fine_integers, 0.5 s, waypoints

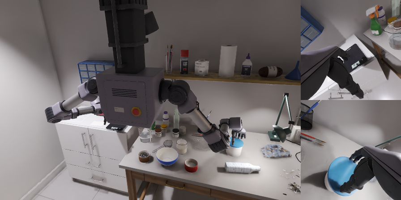R 483 -557 117, 0 0 -100, 94 -35 0, 82, tips 15 -2 125, 25 95 126, 5 95 126, -15 95 121, -38 94 107. L 379 419 210, 0 0 -100, -100 0 0, 96, tips 15 12 123, 26 -105 124, 5 -106 125, -16 -106 122, -40 -102 103. Base. Camera -808 -386 948, 87 31 -38, 32 -95 -5
48308,-55741,11738,25803,17833,-4,8209,1493,-169,12476,2493,9543,12591,500,9538,12554,-1513,9542,12142,-3801,9424,10709,37863,41904,20964,-22214,22214,-1,9600,1504,1198,12309,2592,-10543,12444,500,-10619,12530,-1612,-10634,12168,-3972,-10202,10318,0,0,0

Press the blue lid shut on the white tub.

47629,-55200,9661,25798,17830,38,6805,1483,591,12547,2493,9198,12593,500,9295,12487,-1558,9585,12149,-3854,9465,10697,37860,41913,20968,-22214,22214,-1,9600,1500,1195,12310,2592,-10540,12445,500,-10616,12531,-1612,-10633,12168,-3972,-10201,10319,11,46,2
